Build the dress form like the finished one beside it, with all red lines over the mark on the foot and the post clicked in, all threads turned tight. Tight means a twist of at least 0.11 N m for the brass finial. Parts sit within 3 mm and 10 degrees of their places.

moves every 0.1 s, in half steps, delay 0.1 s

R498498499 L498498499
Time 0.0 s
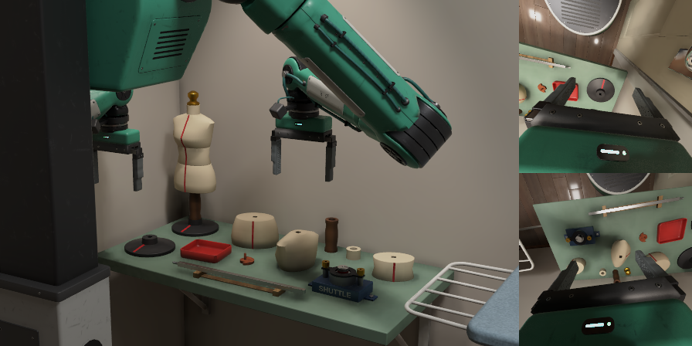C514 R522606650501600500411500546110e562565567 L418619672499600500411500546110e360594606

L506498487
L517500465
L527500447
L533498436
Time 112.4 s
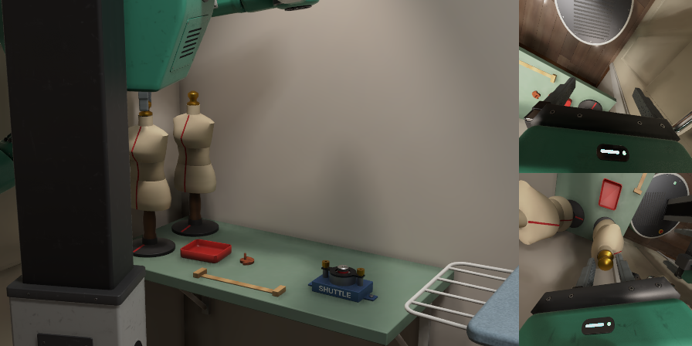C514 R431579700500600500511500401039e517507668 L413619641500600499401500517110e368593566

R500498497502392501500e496496502
R500498497502392501500
R501498498499392502500e496492502
R500498497499392502500
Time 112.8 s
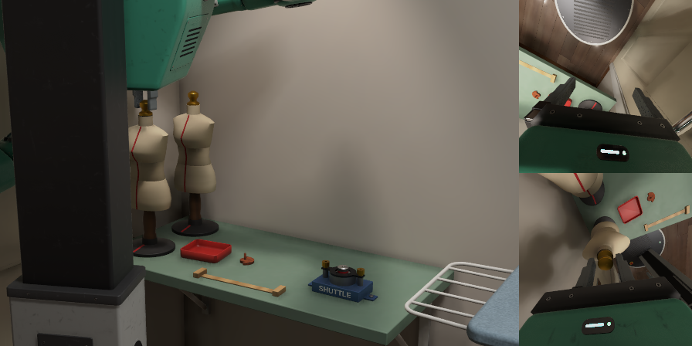C514 R431578700500600500579500439039e517505668 L413619641500600499401500517110e367592566

R500498497500392500500
R503500497500392500500e496496502
R501498498499398502500
R501496498499436502500
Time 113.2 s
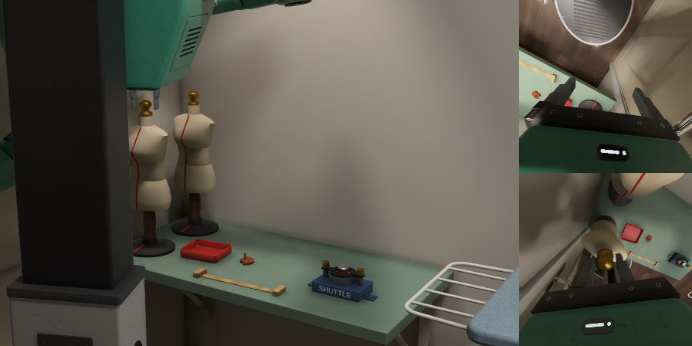C514 R431579700500600500599500515039e516504668 L413619641500600499401500517110e367592566

hold
R500498497502496501500
R500498497502500501494
hold
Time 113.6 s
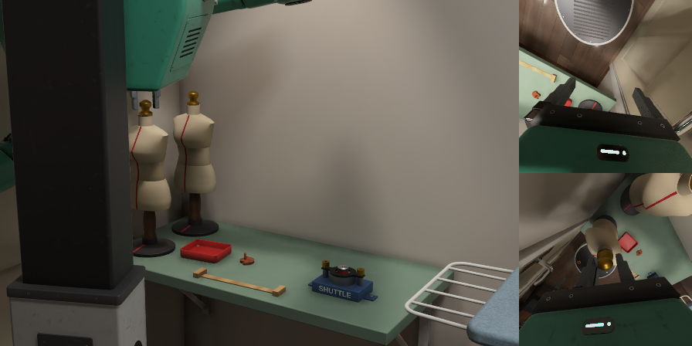C514 R431578700500600500591500543039e516504668 L413619641500600499401500517110e367593566

hold
hold
hold
R500498497500500500494
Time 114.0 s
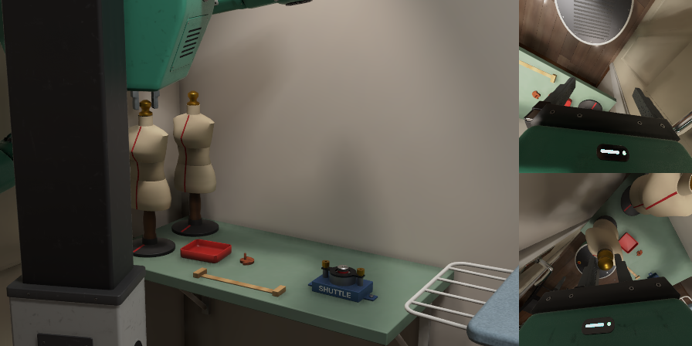C514 R431578700499600500591501542033e517504668 L413619641500600499401500517110e368593566

hold
R501498498500500500494
hold
R501498496501500498494
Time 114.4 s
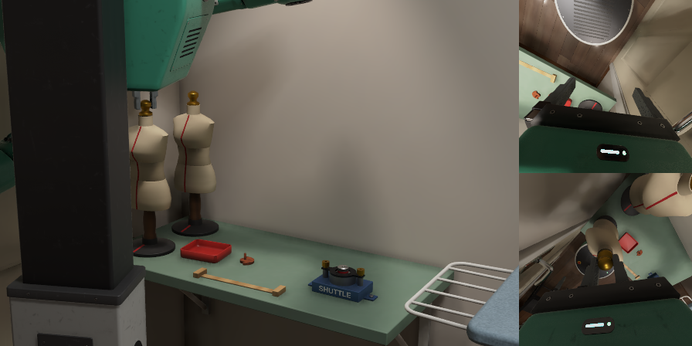C514 R431578700499600500591501542027e516504668 L414619641500600499401500517110e368593566

R501500496501502498500
R501504498500516500500
R501508498500534500500
R501510496501566498500e497504500
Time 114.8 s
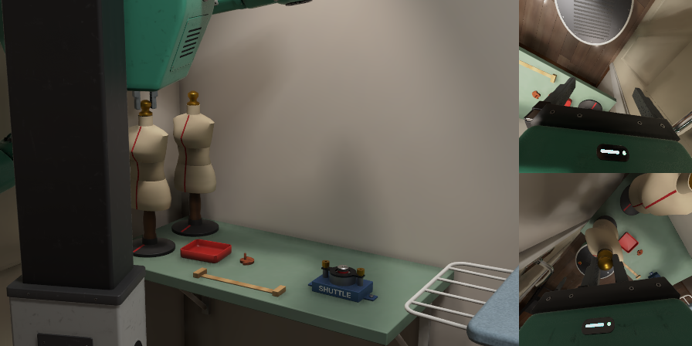C514 R431578700499600500592501538027e516504668 L413619641500600499401500517110e368592566

R500510497501592498500e497502500
R501510498498606499500
R501510496498608499500
R501510496501608498500
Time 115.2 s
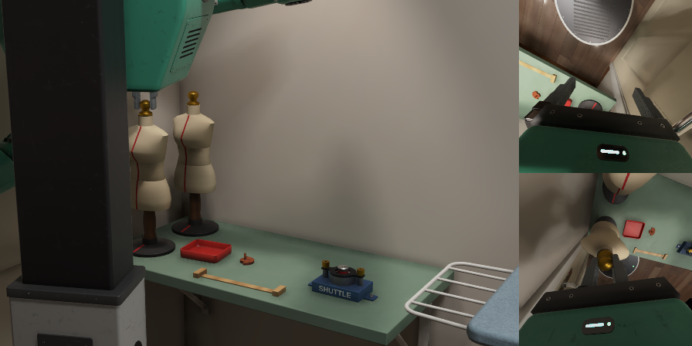C514 R431578701499600500598501479027e516505668 L414619641500600499401500517110e368593566

R500510497501610498500e498510499
R500510497500610500500e494508500
R500510497500608500500e498512499
R500510497500608500500e498516499
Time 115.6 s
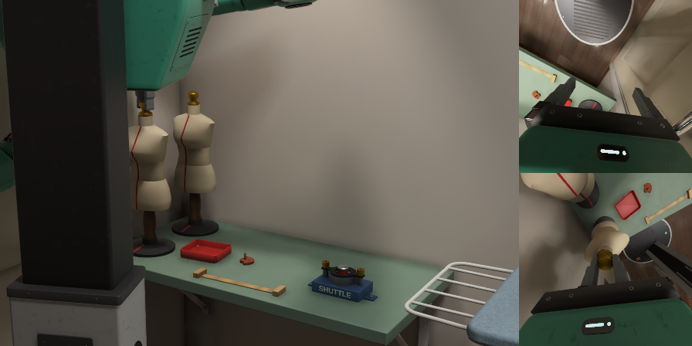C514 R431578700500600501553501415026e517506668 L414619641500600499401500517110e368592566

R500510497498610499500e498512499
R500510497498608499500e498512499
R500510497501608498500e498514499
R500510497501608498500e498514499
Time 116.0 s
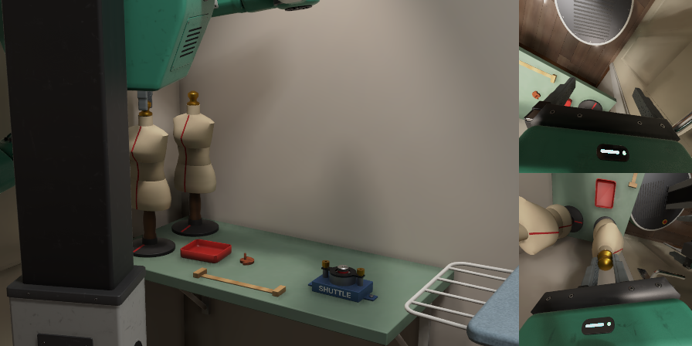C514 R431579700499600500477500403027e517507668 L414619641500600499401500517110e367592566

R500510497500608500500e498514499
R500510497500610500500e503516497
R500510497500610500500e500520497
R500510497500608500500e503516497
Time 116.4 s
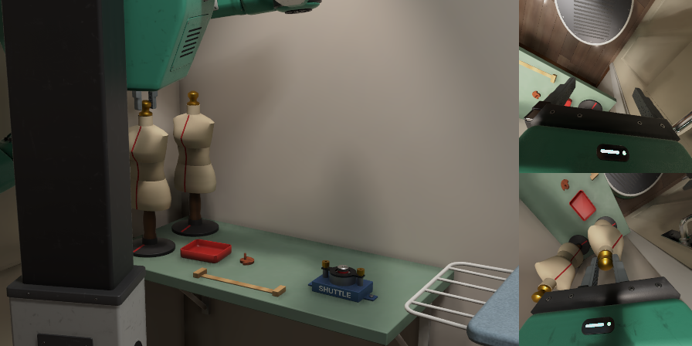C514 R431579700500600501414500449026e517509667 L414619641500600499401500517110e368592566

R500510497500608500500e498514499
R500510497498602499500
R501510498498594499500
R500510497501584498500
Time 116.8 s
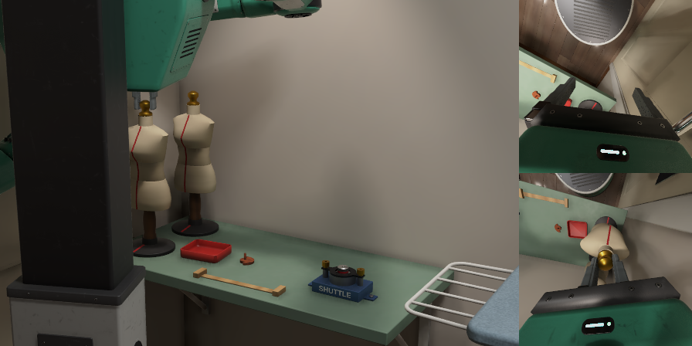C514 R431579700499600500403499523027e517511667 L414619641500600499401500517110e368593566

R501510496501576498500
R501510496500568500500e498510499
R500508497500560500500e498506499
R501508498500556500504e498508499
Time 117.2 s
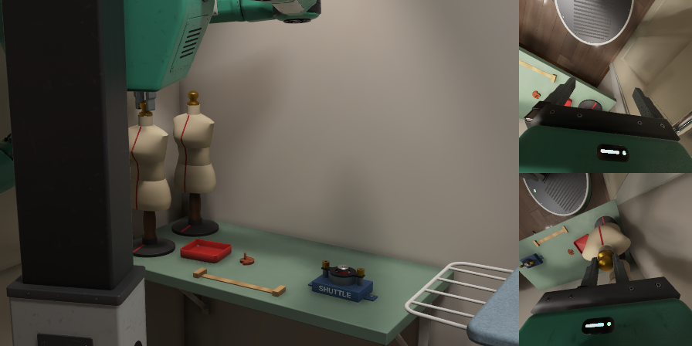C514 R431579700500600500430499571028e517513667 L414619641500600499401500517110e368593566

R501506498500552500500
R503506497500548500500
R501504496500540500500
R500504497500524500500
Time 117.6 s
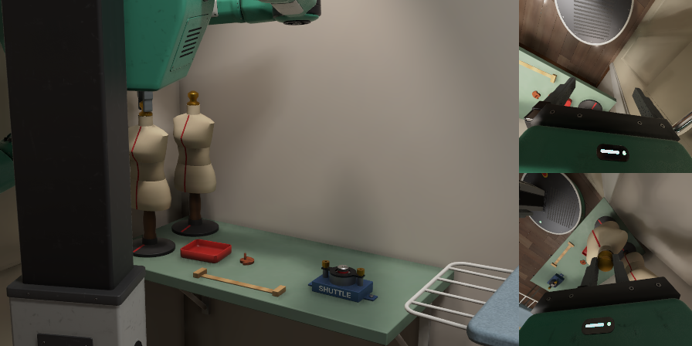C514 R431579700499600500460500592027e517515666 L413619641500600499401500517110e368592566

hold
R503504497500504500504
hold
hold
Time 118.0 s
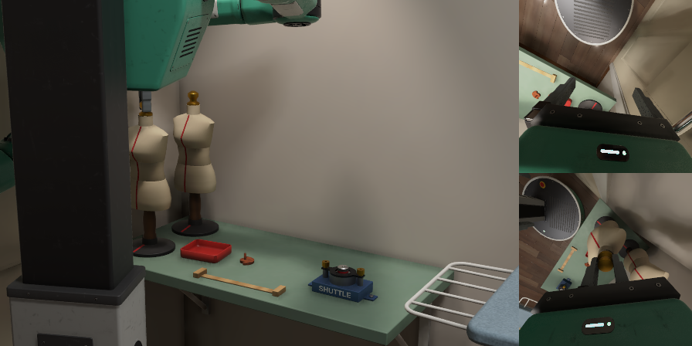C514 R431579700499600500469499595027e518515666 L413619641500600499401500517110e367592566

hold
hold
R501504498500502500530
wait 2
R500498497500502500500
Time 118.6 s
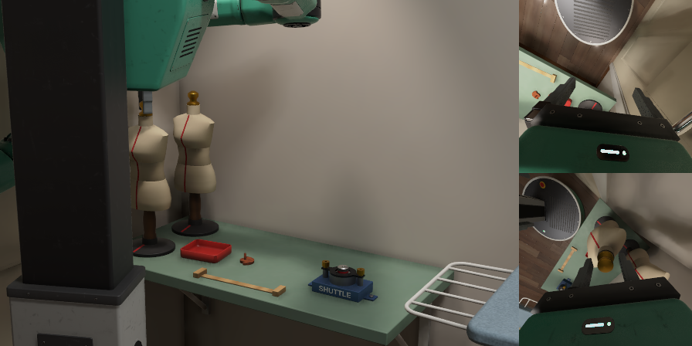C514 R431580701499600500469500595057e517516666 L413619641500600499401500517110e367592566

hold
hold
R502488494
R506468490
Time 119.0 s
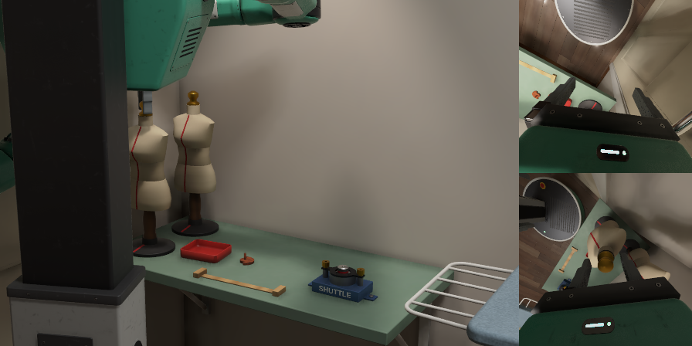C514 R431580700499600500470500595057e517516666 L413619641500600499401500517110e367592566

R509446484
R511432481e516464503
R511428478e516458503
R511426478
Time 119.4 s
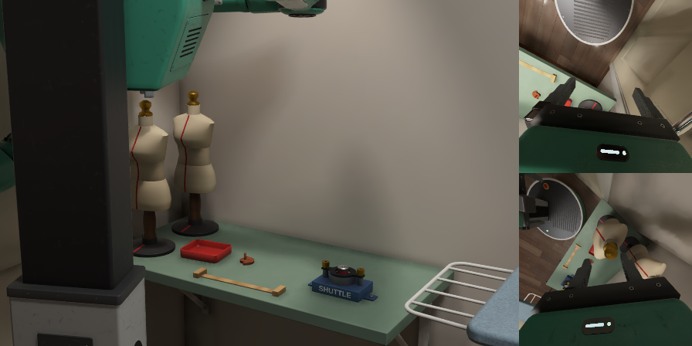C514 R433568697499600500470499595057e520511666 L414619641500600499401500517110e367592566

R508436481
R507450485
R503466490
R502484494
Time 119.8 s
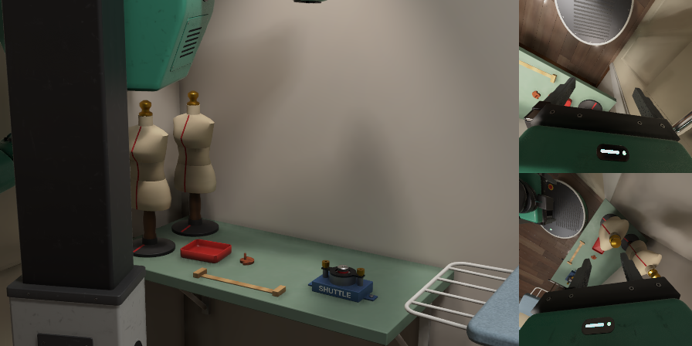C514 R435556694499600500470499595057e524504666 L414619641500600499401500517110e367592566

hold
hold
hold
hold
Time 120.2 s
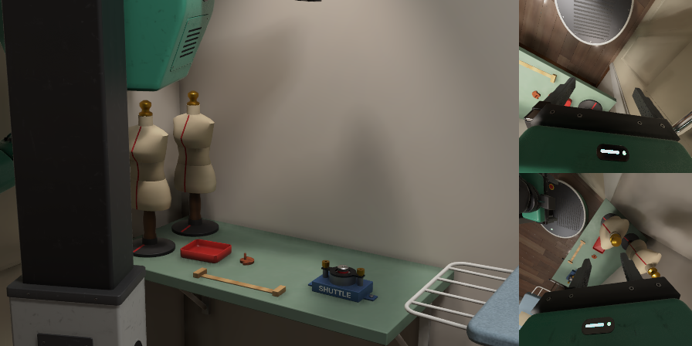C514 R435555694499600500470500595057e524503666 L413619641500600499401500517110e367592566

hold
hold
hold
hold
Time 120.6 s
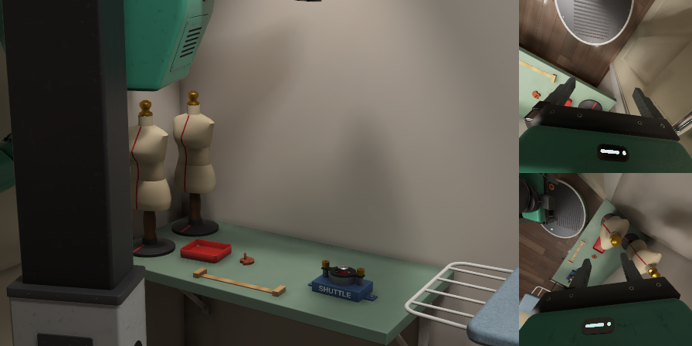C514 R435555694499600500470500595057e524503666 L414619641500600499401500517110e367592566

done
